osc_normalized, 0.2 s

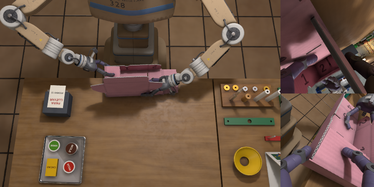R 341 -109 869, 1 78 -63, 79 38 48, 57, tips 0 -38 146, 0 36 146. L 424 68 826, 12 -86 -50, 87 -15 47, 50, tips 0 41 146, 0 -26 144. Base. Camera 859 46 2103, -31 0 -95, -1 100 0

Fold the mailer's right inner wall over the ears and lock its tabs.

[-0.020, -0.013, -0.007, -0.244, 0.043, 0.124, 0.17, 0.000, -0.011, 0.004, 0.000, 0.011, 0.003, 0.002, 0.003, -0.001, 0.000, 0.000, 0.000, 0.05, 0.000, 0.000, 0.000, 0.000, 0.000, 0.000, 0.000, 0.000, 0.000]
